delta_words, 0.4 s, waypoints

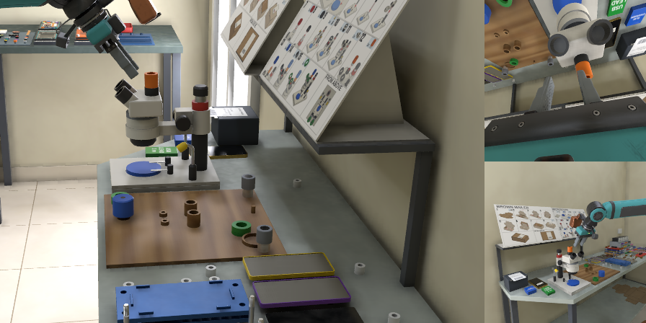R -222 371 1521, 60 80 7, -12 0 99, 41. Camera 637, 1 35 94, 100 -4 0

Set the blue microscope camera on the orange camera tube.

R left 17 down 57 near 110 tipaway 3 cw 4 tipleft 4 open 13
